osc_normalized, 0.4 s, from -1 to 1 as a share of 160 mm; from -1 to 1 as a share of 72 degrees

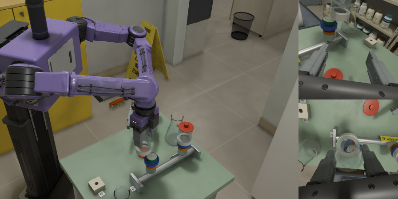R 550 -235 203, 1 0 -100, 35 94 0, 52. L 497 -109 130, 13 -94 -30, -99 -14 0, 76. Base. Camera 744 -953 955, -19 76 -62, 96 28 4

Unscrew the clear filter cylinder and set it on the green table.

[-0.457, 0.053, -0.368, -0.002, 0.003, 0.001, 0.02, 0.000, 0.000, 0.000, 0.000, 0.000, 0.000, -0.61, 0.000, 0.000, 0.000]
